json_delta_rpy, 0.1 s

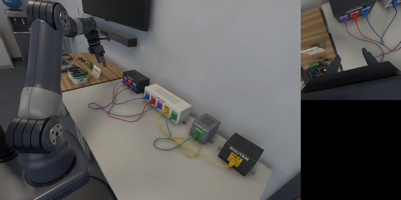R 469 419 209, 25 0 -97, -1 -100 0, 70. Base. Camera 95 -448 550, 58 60 -55, 76 -65 10

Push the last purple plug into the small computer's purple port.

{"done": true}
